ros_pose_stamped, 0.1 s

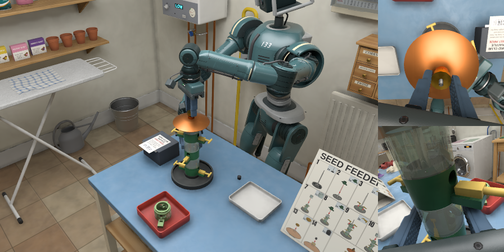R 548 269 1047, 25 95 -17, 97 -26 0, 57. L 546 268 1193, 0 0 -100, 9 -100 0, 28. Base. Camera 911 1218 1788, -29 -79 -54, -93 36 -2
right_pose: {position: {x: 0.5478, y: 0.2692, z: 1.0469}, orientation: {x: -0.607, y: -0.466, z: -0.509, w: 0.394}}
right_gripper: {position: 0.0566}
left_pose: {position: {x: 0.5463, y: 0.2683, z: 1.1931}, orientation: {x: -0.999, y: -0.047, z: 0.001, w: 0.002}}
left_gripper: {position: 0.0280}
base: {forward: 0.0000, left: 0.0000, turn_left: 0.000}

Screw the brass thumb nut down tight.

right_pose: {position: {x: 0.5477, y: 0.2692, z: 1.0469}, orientation: {x: -0.607, y: -0.465, z: -0.509, w: 0.395}}
right_gripper: {position: 0.0487}
left_pose: {position: {x: 0.5468, y: 0.2678, z: 1.1926}, orientation: {x: -0.976, y: 0.216, z: 0.002, w: -0.002}}
left_gripper: {position: 0.0182}
